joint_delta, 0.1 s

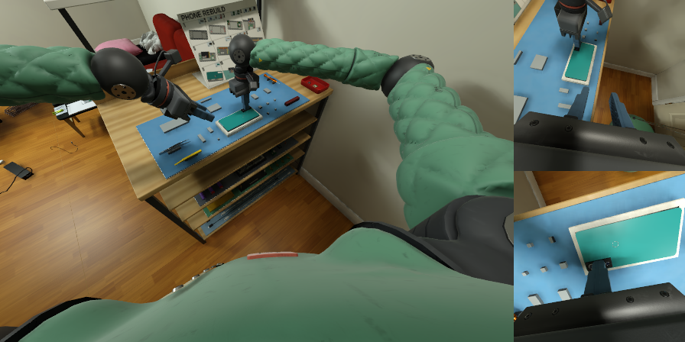R joints 81 40 -83 105 -97 93 41, 759 -124 46, 0 0 -100, -41 91 0, 0. L joints 107 51 -105 137 78 -42 27, 580 29 174, 27 -61 -74, -91 -41 0, 38. Torso joints 578. Base. Camera 131 -16 504, 54 -13 -83, -24 -97 0

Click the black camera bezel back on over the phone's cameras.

R497500499499497497499500
